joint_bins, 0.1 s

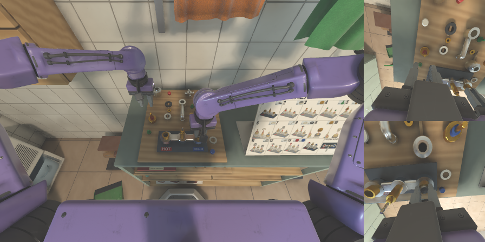R joints 125 25 50 120 -52 -66 90, 395 -77 99, 0 0 -100, 9 -100 0, 20. L joints 128 31 46 98 -36 -80 71, 515 158 164, 0 0 -100, 0 -100 0, 31. Torso joints 686. Base. Head 0 57. Camera 120 0 629, 54 0 -84, 0 -100 0

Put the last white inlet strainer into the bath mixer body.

128 128 128 128 128 128 128 85 128 128 128 128 128 128 128 85 128 128 128 128 128 128
